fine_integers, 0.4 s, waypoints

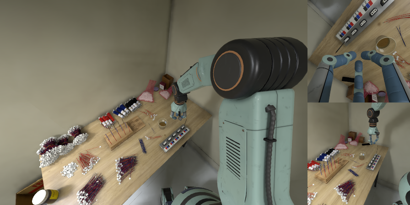R 453 30 179, -1 -9 -100, 60 80 -8, 13, tips 0 -14 146, 12 7 146, -13 7 146. Base. Camera 49 207 796, 65 -3 -76, -5 -100 0
45288,3039,17864,9856,29627,-1372,1291,0,-1446,14642,1248,691,14614,-1275,721,14622,0,0,0

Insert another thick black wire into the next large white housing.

44726,14164,17924,16012,26742,-984,1346,0,-1456,14642,1309,708,14631,-1281,706,14597,-27,1,-1
